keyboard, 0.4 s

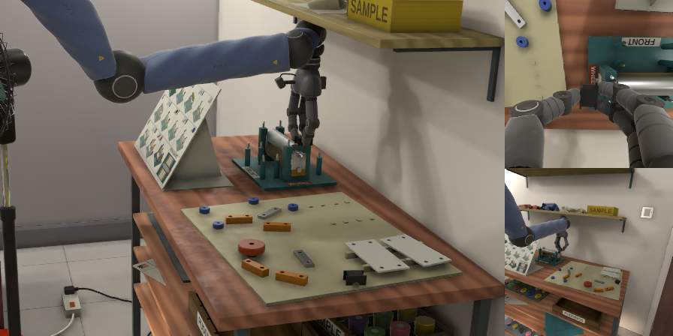R 152 554 2047, -1 100 2, -28 -2 96, 22, tips 0 -23 176, 15 22 178, -15 22 178. Base. Camera 1464, 1 30 95, 100 -4 0

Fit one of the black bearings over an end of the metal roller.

> a11 f9 w32 k2 q2 x14
